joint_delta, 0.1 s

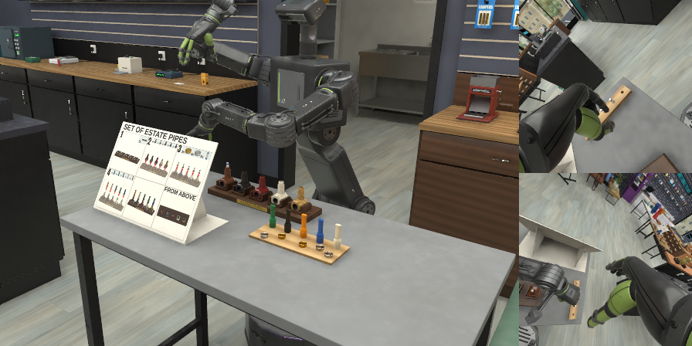R joints 113 35 -60 109 -94 114 -109, 409 -125 447, 0 0 -100, 100 0 0, 96, tips 15 -12 123, 21 106 124, 4 106 125, -13 107 122, -28 104 102. L joints 72 13 -81 94 76 -59 -5, 416 -117 104, -1 0 -100, -13 99 0, 10, tips 15 -29 124, 16 -64 126, 7 -44 74, -10 -40 66, -21 -39 59. Torso joints 471. Base. Camera 1184 1418 642, -52 -78 -34, -83 55 1

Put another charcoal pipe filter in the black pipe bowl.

R500500500499500500500500 L494417485400496523471500t500500500i500500500m500500500r500500500l500500500 B500500500
